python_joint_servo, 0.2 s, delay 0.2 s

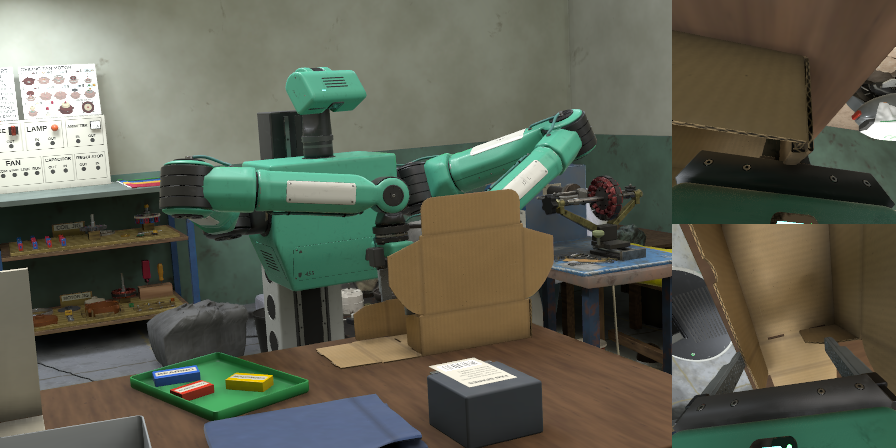R joints 105 27 -101 107 -83 82 -6, 539 -62 76, 8 0 -100, 99 -10 8, 110. L joints 114 38 -124 119 61 -58 88, 598 155 24, 54 -4 -84, 8 100 0, 10. Torso joints 473. Base. Camera 2002 -819 472, -91 40 -14, 41 91 -6
right.servo_j([1.839, 0.479, -1.755, 1.870, -1.443, 1.428, -0.100])
right.gripper.move(0.110)
left.servo_j([1.982, 0.665, -2.159, 2.084, 1.071, -1.020, 1.528])
left.gripper.move(0.010)
torso.move(0.473)
base.move(0.000, 0.000, 0.000)

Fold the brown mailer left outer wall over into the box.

right.servo_j([1.878, 0.539, -1.696, 1.929, -1.377, 1.473, -0.208])
right.gripper.move(0.061)
left.servo_j([1.973, 0.626, -2.178, 2.090, 0.998, -1.084, 1.565])
left.gripper.move(0.024)
torso.move(0.472)
